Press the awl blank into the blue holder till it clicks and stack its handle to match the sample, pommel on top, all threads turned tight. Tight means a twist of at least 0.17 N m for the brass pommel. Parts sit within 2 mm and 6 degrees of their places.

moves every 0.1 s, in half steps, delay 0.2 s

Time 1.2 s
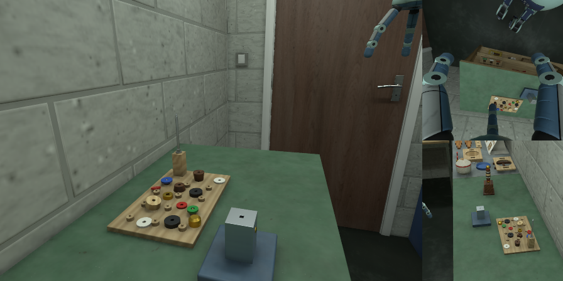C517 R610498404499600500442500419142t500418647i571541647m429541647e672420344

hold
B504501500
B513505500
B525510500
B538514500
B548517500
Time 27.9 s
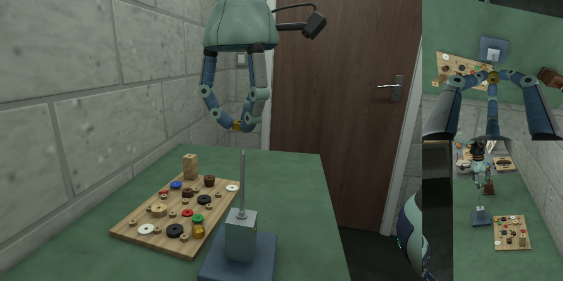C517 R507520335500600500438500422020t500483647i517510646m486508646e586427357

R502518499500498500500
R505534497500496500500
R504534499
R502522500
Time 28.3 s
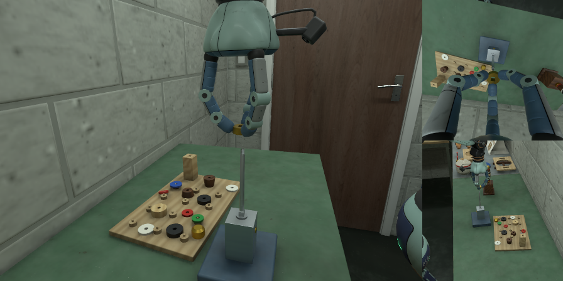C517 R508524335501600500439500421020t500483647i517510646m486508646e585427357

R500518500
R500520500
R500532500
R500544500
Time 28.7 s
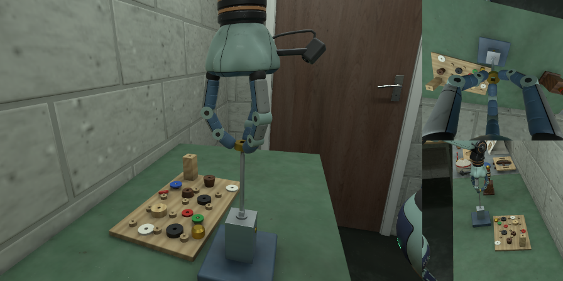C517 R508529335501600500439501420020t500483647i517510646m486508646e583428356

R500560500
R500572500
R500572500
R500564500500500502500
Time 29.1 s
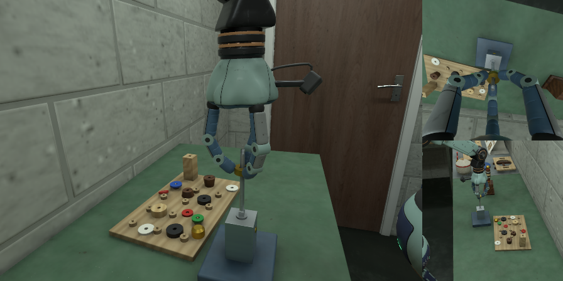C517 R508541335501600500439501420020t500483647i517510646m486508646e578431355

R500548500
R500532500t500507497i492494496m507496497
R500518498t500502499i497498499m502499499
Rt500499500i501501500m499501500
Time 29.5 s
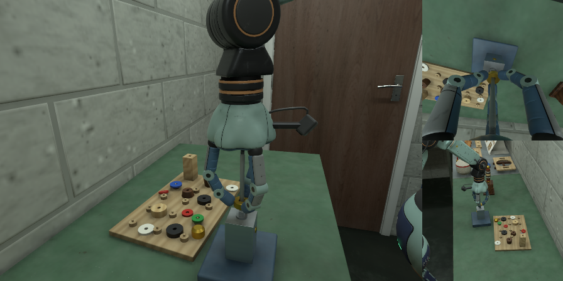C517 R508552335500600500439500420020t500482647i517510646m486508646e572434354

Rt500497500i503502500m497502500
R500500500t500496500i504502500m496502500
Ri503502500m497502500
Rt500497500i501500500m497502500
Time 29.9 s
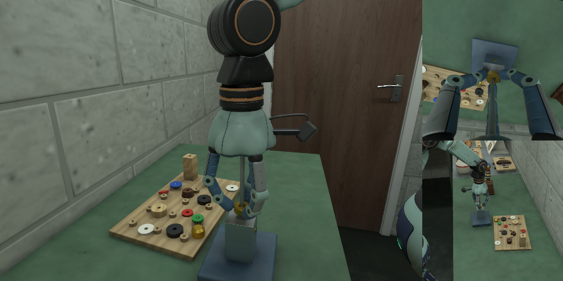C517 R508553335500600500439500420026t500479647i519512646m483509646e572434354

hold
hold
hold
R500478500m499501500
R500452500
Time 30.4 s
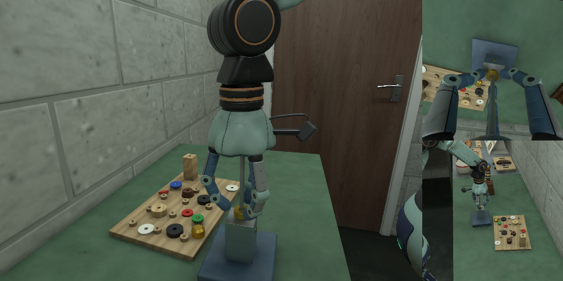C517 R508553335500600500439500420031t500476647i520512646m480511646e572434354

R502430500
R502416500
R498406501
R497406505499498498500t500501500
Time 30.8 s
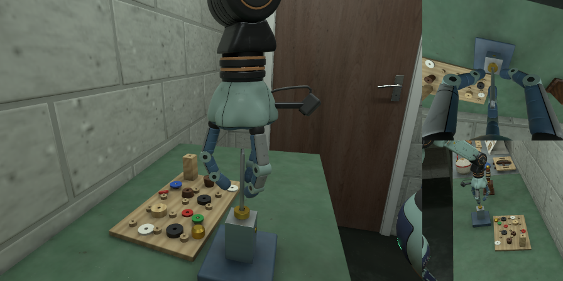C517 R508539335500600500439500420032t500476647i520512646m479512646e580430356

R484424523496494499500t500505498i495497498m504497498
R468450545496490499500t500502500i499499500m502499500
R452484566492484498500t500503499i497498499m503498499
R442512580490478499500t500499501i501501501m500500501
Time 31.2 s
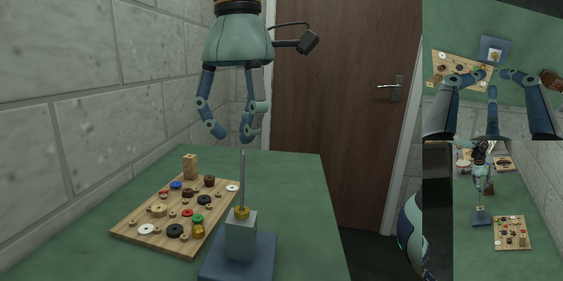C517 R504522340500600498443498418026t500479646i518510646m481511645e584428358

R442532582490476499500
R446544581487474501500m499501501
R447552577487472503500
R447556577487472503500
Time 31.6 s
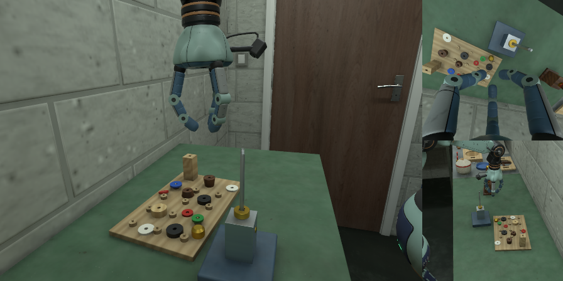C517 R492528358502599489459491409027t500479647i519511646m481511646e572434364

R448558575487474503500
R450560576486474505500
R450558574488472507500
R450558574488472507500
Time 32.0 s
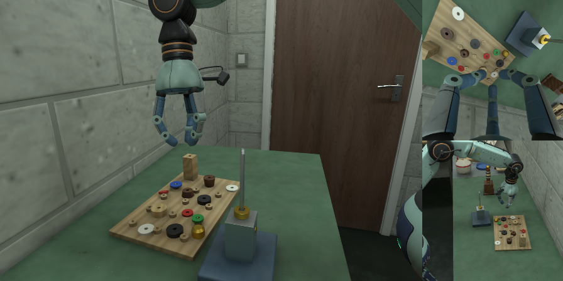C517 R480541375504598479478481404027t500478647i519511646m481511646e558447373

R451564572486474507500
R452568566486476507500
R459570554490480508500
R470568536492484506500
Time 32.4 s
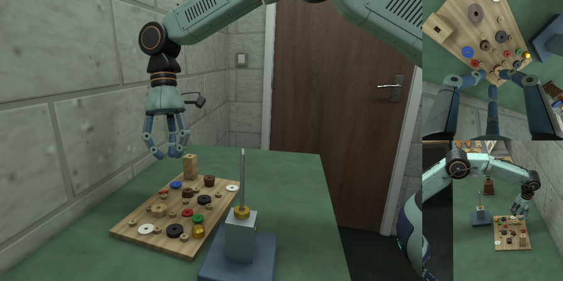C517 R470554390505595470499470405027t500478647i519511646m481511646e545467384

R482558512
R493544496500496502500
R500522494
R500506498
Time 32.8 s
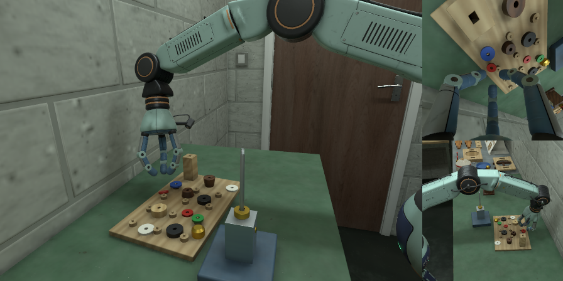C517 R465567394506594467508466406027t500478647i519511646m481511646e540480388

hold
hold
R499512496503500497500
R499524489506500491500
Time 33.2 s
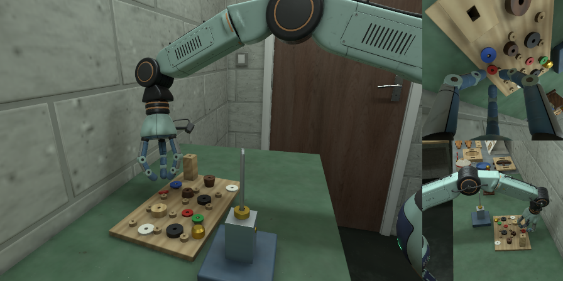C517 R465568394505594467508467406027t500478647i519511646m481511646e540480388

R499530487
R501528490503498497500
R501520494
R501514496500500500500
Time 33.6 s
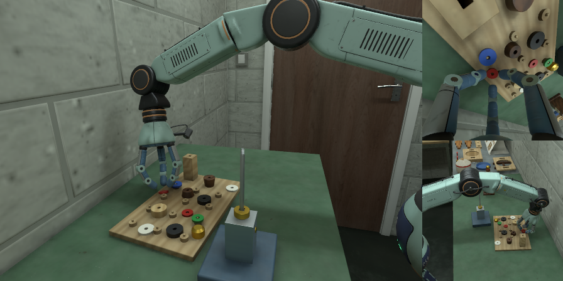C517 R465573392510595470507469405027t500478647i519511646m481511646e538484386

R500508498
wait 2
Rt500504500i496497500m504498500
hold
Ri496497500m504498500
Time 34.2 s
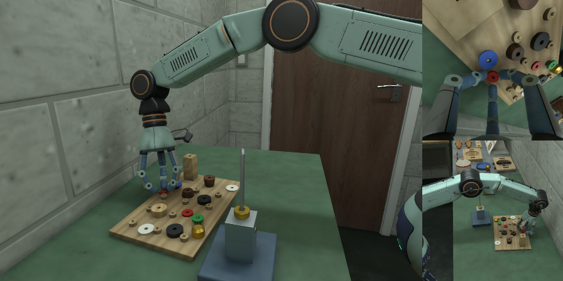C517 R465575391509595470507470405027t500480646i519511646m481511646e537484386

Rt500503501i496498500m504497500
Rt500503501i496498500m504497500
Rt500499501i499500500m500499500
Rt500504498i493496496m507496496
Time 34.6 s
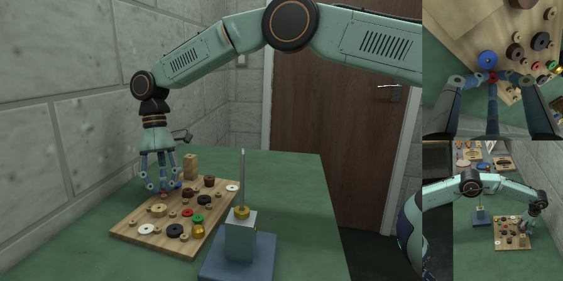C517 R466575391509595470507469405017t500485646i515508647m485509647e537484386

hold
Rt500506497i492495496m508495496
Ri493496497
Rt500504498i492495496m508496496
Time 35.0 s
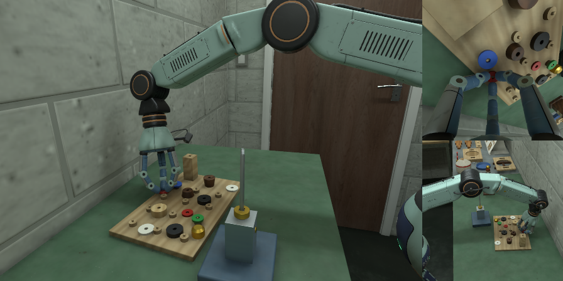C517 R466575391509595470507469405011t500488645i512507646m488507645e537484386

Rt500505498i491495496m509495496
Rt500506497i490494495m510494495
R500500500t500507497i489494494m511494495
R500498500t500508496i488493493m512493493
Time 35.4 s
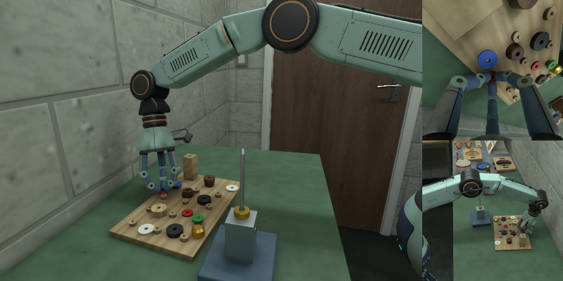C517 R466575391509595470507469405011t500488645i512507646m488507646e537484386

R500488500t500509496i487492493m513493493
R500474500i486492492m514493492
R503456497t500511495i485491491m516492491
R506440491502500500500t500511494i484491490m517492490
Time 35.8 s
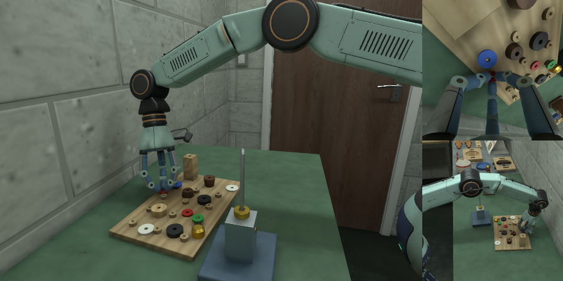C517 R466573391510595470507469405010t500487646i511507646m487506646e538483386

R516428477504500501500t500512493i483490489m518491489
R531424458508500502500
R542426443512500503500
R547428436514500503500
